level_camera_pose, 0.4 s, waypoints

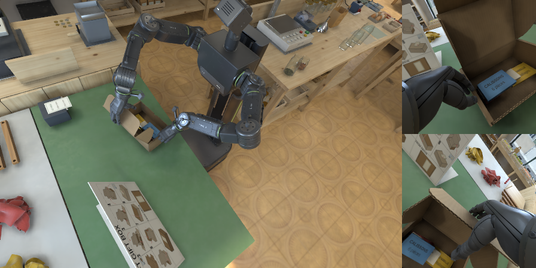R -214 798 565, 19 96 21, -64 29 -71, 81, tips 13 -10 103, 18 89 104, 3 90 105, -10 90 102, -23 88 86. L -48 939 570, -18 90 39, 74 -13 66, 11, tips 13 -27 104, 17 -50 105, 3 -52 106, -11 -52 102, -23 -54 92. Base. Camera 1036, 14 84 53, 99 -16 0
R447699391519596521436529429081t500500500i500500500m500500500r500500500l500500500 L488735392482590539574487566011t500500500i500500500m500500500r500500500l500500500 B500500500

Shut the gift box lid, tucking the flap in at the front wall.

R455698401 L488738393482590539574486566012t500500501i500498501
